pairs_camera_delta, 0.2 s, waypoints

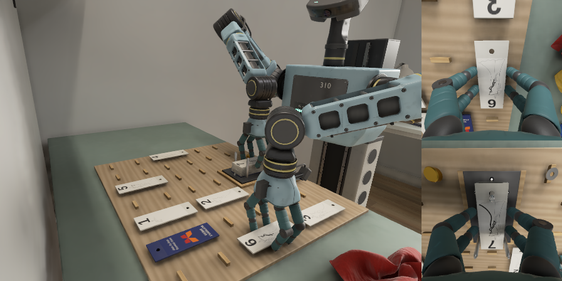R 138 58 800, -3 95 31, 54 28 -79, 50, tips 19 -33 131, 19 33 131, -19 33 131, -19 -33 131. L 123 185 519, -3 95 31, 54 28 -80, 44, tips 19 30 131, 19 -30 131, -19 -30 131, -19 30 131. Base. Camera 357, 3 -95 -31

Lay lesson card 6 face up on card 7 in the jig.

R: position x=+1 y=-13 z=-5 rotation rx=-0.1 ry=-0.1 rz=-0.1 grip=+6 thumb thumb_x=+0 thumb_y=-3 thumb_z=+0 index index_x=+0 index_y=+3 index_z=+0 middle middle_x=+0 middle_y=+3 middle_z=+0 ring ring_x=+0 ring_y=-3 ring_z=+0 | L: position x=+1 y=-12 z=-2 rotation rx=-0.1 ry=+0.0 rz=+0.0 grip=-15 thumb thumb_x=+0 thumb_y=-5 thumb_z=-1 index index_x=+0 index_y=+8 index_z=-2 middle middle_x=+0 middle_y=+7 middle_z=-1 ring ring_x=+0 ring_y=-7 ring_z=-2 | base forward=+0 left=+0 turn_left=+0.0
